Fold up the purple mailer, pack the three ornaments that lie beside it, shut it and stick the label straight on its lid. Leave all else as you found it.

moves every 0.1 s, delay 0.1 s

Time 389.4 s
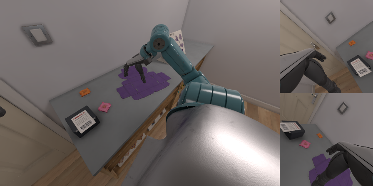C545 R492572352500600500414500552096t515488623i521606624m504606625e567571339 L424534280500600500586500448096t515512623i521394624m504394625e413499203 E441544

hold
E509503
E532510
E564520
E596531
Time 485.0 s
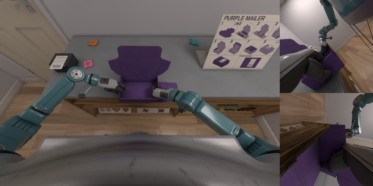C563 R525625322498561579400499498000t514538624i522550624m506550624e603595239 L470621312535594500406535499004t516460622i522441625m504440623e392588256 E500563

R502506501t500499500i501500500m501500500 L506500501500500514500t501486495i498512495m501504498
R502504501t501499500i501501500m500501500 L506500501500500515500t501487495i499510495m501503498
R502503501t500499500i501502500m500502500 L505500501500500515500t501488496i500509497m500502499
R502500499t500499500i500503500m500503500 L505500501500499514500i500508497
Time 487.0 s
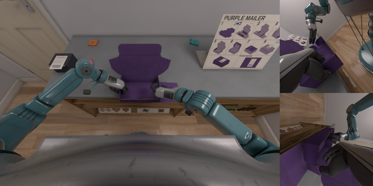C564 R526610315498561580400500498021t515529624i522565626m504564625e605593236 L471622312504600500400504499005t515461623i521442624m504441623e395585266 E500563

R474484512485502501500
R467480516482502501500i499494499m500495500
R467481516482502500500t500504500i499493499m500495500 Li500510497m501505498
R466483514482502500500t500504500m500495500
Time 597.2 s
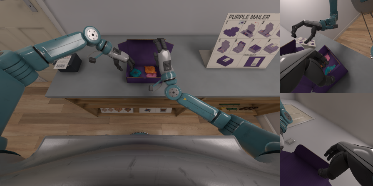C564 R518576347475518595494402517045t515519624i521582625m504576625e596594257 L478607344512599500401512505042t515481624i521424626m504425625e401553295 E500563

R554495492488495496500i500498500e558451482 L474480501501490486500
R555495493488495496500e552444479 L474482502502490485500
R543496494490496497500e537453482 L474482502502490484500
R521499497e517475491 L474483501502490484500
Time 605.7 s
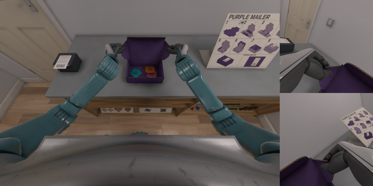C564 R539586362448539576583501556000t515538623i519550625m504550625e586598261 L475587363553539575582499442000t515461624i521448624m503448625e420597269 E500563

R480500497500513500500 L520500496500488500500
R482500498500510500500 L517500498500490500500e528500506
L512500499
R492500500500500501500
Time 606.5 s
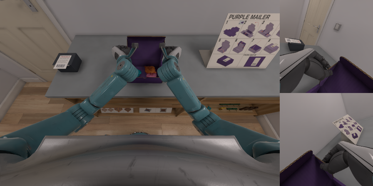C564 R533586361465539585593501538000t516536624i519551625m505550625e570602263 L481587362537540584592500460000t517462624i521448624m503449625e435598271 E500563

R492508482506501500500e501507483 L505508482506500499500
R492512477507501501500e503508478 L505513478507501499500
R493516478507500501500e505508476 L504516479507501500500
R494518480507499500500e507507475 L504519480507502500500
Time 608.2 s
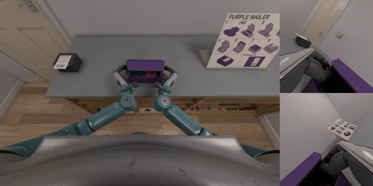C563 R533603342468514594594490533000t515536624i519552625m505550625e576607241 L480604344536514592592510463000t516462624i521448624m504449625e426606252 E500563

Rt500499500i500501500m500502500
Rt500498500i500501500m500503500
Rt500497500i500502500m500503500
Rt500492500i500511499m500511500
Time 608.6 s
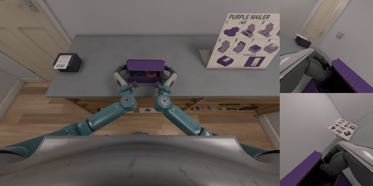C564 R532604342468515593594490534004t515534624i519555626m505553625e576607241 L480604344536515592592510462000t516462624i521448624m504449625e427606252 E500563

Rt500487500i501519500m500516500
Rt500487500i501519498
Rt500493500i502513498m499512500
R500500500t500498500i501502499m499506500
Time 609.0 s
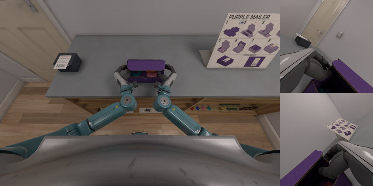C564 R532604343467515593593490535035t515521624i520574625m505568625e576607241 L480604344536515592592510462000t516462624i521448624m504449625e427606252 E500563

Ri501498501m499503500
hold
Ri500498501
R500500498
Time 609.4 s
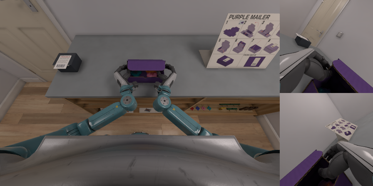C564 R532604342467515593593490535038t515521624i521574625m504573625e576607241 L480604344536515592592510462000t516462624i521448624m504449625e427606252 E500563

R500499494
R500499489
R500499485
R500500486
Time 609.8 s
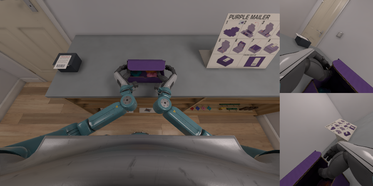C564 R532603339467515593593490535037t515521624i521573625m504573625e576607239 L480604344536515592592510462000t516462624i521448624m504449625e427606252 E500563

R500500492
hold
hold
R508499501499494497500t500498500i500503500m500503500
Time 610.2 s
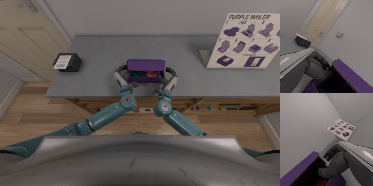C564 R532603336467515593593490535037t515521624i521573625m504573625e577607236 L480604344536515592592510462000t516462624i521448624m504449625e427606252 E500563

R516497500498487493500t500495500i500505500m500505500
R520496499498483491500e554479501
R519496499498482491500
R518496500498483491500
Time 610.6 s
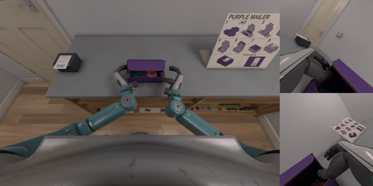C564 R537602336452521585584483551046t515517624i521577626m504577625e591602236 L480603344536515592592510462000t516462624i521448624m504449625e427606252 E500563

R517495500498483491500
R515494500497483491500
R514493501498484490500
R511491501499484490500
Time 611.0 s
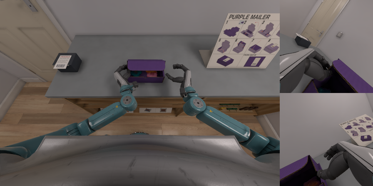C564 R543600335436532570566475571047t515516624i521578626m504578625e610589237 L481603344536515592592510462000t516462624i521448624m504449625e427606252 E500563

R508489502499484489500
R505486502499484489500
R501484502499484489500
R497482502499485488500
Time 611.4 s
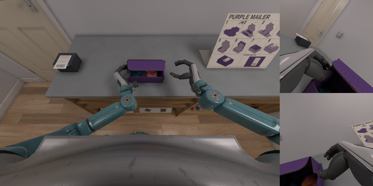C564 R546596335428543554543467584047t515516624i521578626m504578625e622574241 L481603344536515592592510462000t516462624i521448624m504449625e427606252 E500563

R495480503500485487500
R492479503500485487500
R490478503500486487500 Lt501485495i499510496
R488478503500486487500
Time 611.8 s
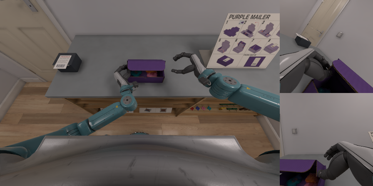C564 R543588335427557538517462591047t515516624i521578626m504578625e627561248 L481603344536515592592510462000t516462624i521448624m504449625e427606252 E500563

R487479504500487486500
R483481504500489485500
R477484504499491483500
R471490503498494482500e486484538
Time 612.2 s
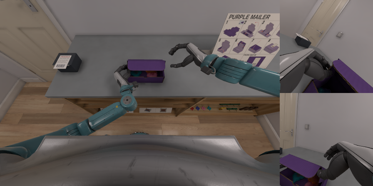C564 R537580336435571526494461592047t515516624i521578626m504578625e628550257 L480603344536515592592510462000t516463624i522448624m504449625e427606252 E500563

R467494503497497481500
R464498503497500481500
R463501504497502481500
R462502504498502481500
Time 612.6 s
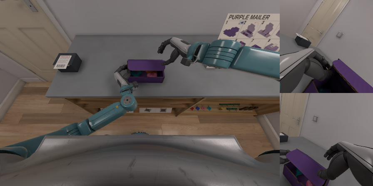C564 R523579338456587521481468593047t515516624i521578626m504578625e620546275 L481604344536515592592510462000t516463624i522448624m504449625e427606252 E500563

R462501504498502481500e448488549
R462502504498503481500
R463503504498503481500
R470507502498502485500
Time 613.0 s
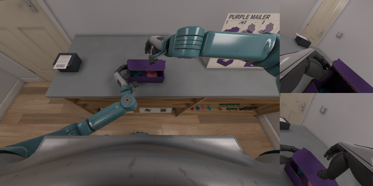C564 R508580339482597518477478595047t515516624i521578626m504578625e599542295 L481604344536515592592510462000t516463624i522448624m504449625e427606252 E500563

R479511501498502489500
R490516501 Lt502484494
R497516501
R501511501
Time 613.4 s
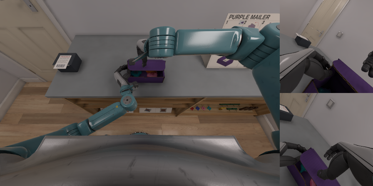C564 R501585339496599516476483596047t515516624i521578626m504578625e583541303 L481604344536515592592510462000t516463624i522449624m504449625e427606252 E500563

R501504500
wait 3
Lt501492497i499505498m500503498
Lt500501500i500501500m500501500
L501501500499500500500i500499500m500499500
Lt500501500i500498500m500498500
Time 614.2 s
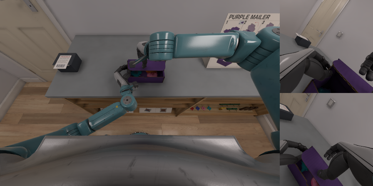C564 R501587340495599517476483596047t515516624i521578626m504578625e583543302 L481604344536515592592510462000t516464624i522448624m504449625e427606252 E500563

Lt500501500i500498500m500497500
Lt500503500i500497500m500497500
Lt499508500i500490500m500488500
Lt499512500i500483500m500485500
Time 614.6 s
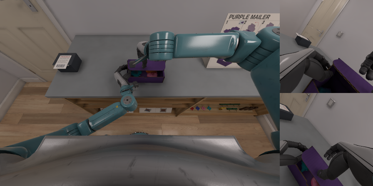C564 R501587339495599517476483596047t515516624i521578626m504578625e583543302 L481604343536515592592509462006t516466624i522445624m504445625e427606252 E500563

Lt499509500i499487501m500487500
Lm500493500
hold
hold
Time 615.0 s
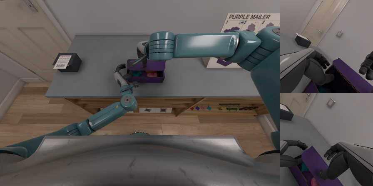C564 R501587340495599517476483596047t515516624i521578626m504578625e583543302 L481604343536515592592509462031t515476624i521430625m504431625e427606252 E500563

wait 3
Rt501500501
L500499496
L500499489
L496499483e491501491
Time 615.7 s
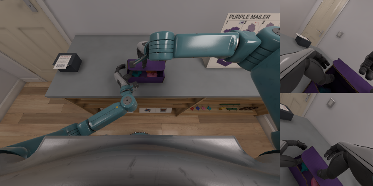C564 R501587339495599517476483596047t515516625i521578626m504578625e583543302 L481604342536515592592509462032t515477624i521430625m504430625e427606252 E500563

L490498481e485500489
L480497483e477498487
Rt500500499 L468495487e468494487
L469495492
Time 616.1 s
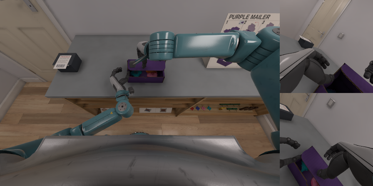C564 R501587339495599517476483596047t516516625i521578626m504578625e583543302 L475602335537516592592509462032t515477624i521430625m504430625e421606247 E500563

L483497497
Rt500499500 L496499500
hold
hold
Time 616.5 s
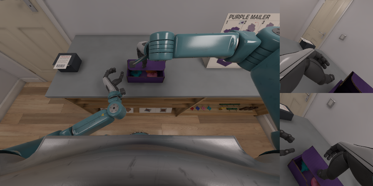C564 R501587340495599517476483596047t516516624i521578626m504578625e583543302 L468601334537516592592509462032t515477624i521430625m504430625e413604244 E500563

Rt499499500 L498500505499504507500t500496500i500503500m500503500
L497499509498508513500t500494500i500505500m500505500
L495499511497509516500i500505500m500505500
L496498511496509516500t500495500i500505500m500505500
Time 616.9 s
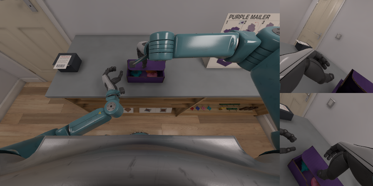C564 R501587340495599517476483596048t515515624i521578626m504578625e583543302 L468602336541522589587519455024t515473624i521433625m504434625e410602246 E500563

L496498511497509516500t500496500i500505500m500505500
L496498511497509516500t500496500i500505500m500505500e479485513
L496499511497509517500t500496500i500505500m500505500
Rt500501500 L497498511496510517500t500495500i500505500m500505500
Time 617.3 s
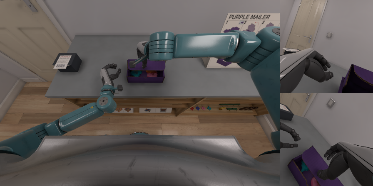C564 R501587340495599517476483596048t515515624i521578626m504578625e583543302 L466601340545536582574536443013t516468624i521439625m504440625e402597251 E500563

L497499510496510516500t500495500i500505500m500505500
L497498511497509516500t500495500i500506500m500505500
L496499511497509516500t499495500i500506500m500505500
L497499511497509516500t499495500i500505500m500505500
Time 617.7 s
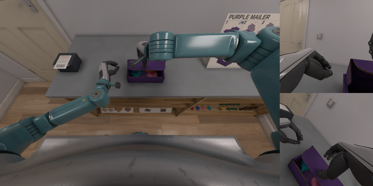C564 R501587340495599517476483596047t515516624i521578626m504578625e583543302 L465601345545551574555549432001t516462625i521445626m504446626e395591256 E500563

L497499511496509516500t500498499i500502499m500501499e486480515
L497498511496509516500t501491497i499508497m500504498e487479516
L497498511497510516500t502484494i499512495m500506497e488479515
L497499511497510516500t503477491i499513494m500507497
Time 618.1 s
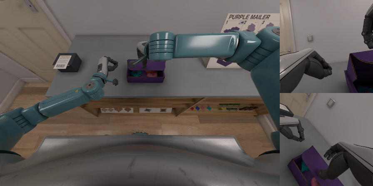C564 R501587340495599517476483596047t515516624i521578626m504578625e583543302 L463601349540564565533556424000t514460624i521451625m504450624e389583262 E500563

L497499511497509516500t502486495i499506497m500503499
L498498511496509516500t501497499i499498500m500499501
Rt501501501 L498498511496509516500t501499500i499497501m500498501
L498499511497510516500t501497499i500501499m501500500
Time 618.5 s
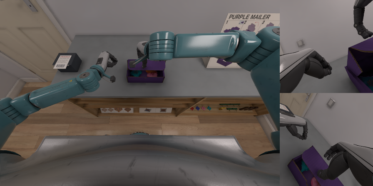C564 R501587339495599517476483596047t515516624i521578626m504578625e583543302 L462601353532576556509557418000t514458624i521449625m504451625e386575268 E500563

L499500511497510516500t501497499m500501500
Rt501500500 L499500512496510516500
L500499512496510516500
L500499511497511515500
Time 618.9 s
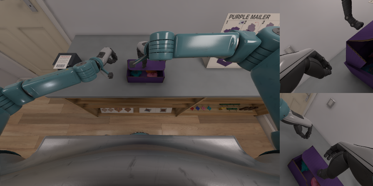C564 R501587339496599517476483596047t515516625i521578626m504578625e583543302 L461602358521585549484552416000t514458624i522449625m504450625e385567274 E500563

L501500511497512515500e502477517
Rt500500499 L502501512496512514500e505476518
L504501513496513513500e507476518
L506502513496514512500
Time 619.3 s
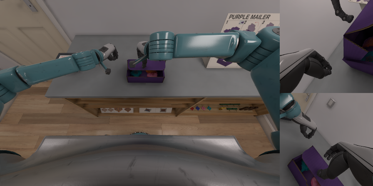C564 R501587340495599517476483596047t515516624i521578626m504578625e583543302 L461602363510590542459542419000t514458624i522449625m504450625e387558281 E500563

L507503513495515510500
Rt500499500 L510503513495516508500
L513504513494517505500
L515505512494517503500
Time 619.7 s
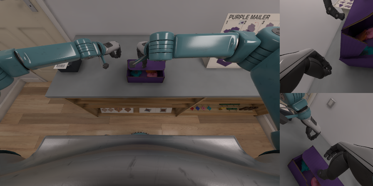C564 R501587340496599517476483596047t515516624i521578626m504578625e583543302 L465604368506594534437530429000t514458624i522449625m504450625e391549289 E500563

L513504510495515501500
L510503510496511500500e521478515
Rt500499501 L508502509496508500500e518493511
L511503509496510499500e516511508
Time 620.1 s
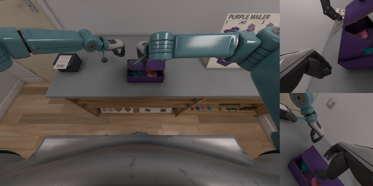C564 R501587340495599517476483596047t515516624i521578626m504578625e583543302 L470605372510596526423524440000t514458624i522449625m504450625e401537297 E500563

L515504511495514499500e520529507
L518506512494517499500e530537509
L519507513493518498500e544531512
L520507511494517498500
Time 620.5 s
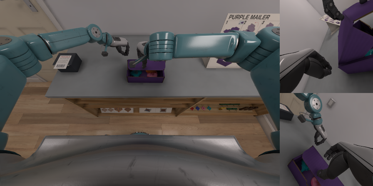C564 R501587340496599517476483596048t515515625i521578626m504578625e583543302 L476607376514597517415521453000t514458624i522449625m504450625e410546301 E500563

Rt500501500 L520508507496512499500
Rt500501499 L519509504498508500500
L518510502499506500500t501497499
L523511499499503500500
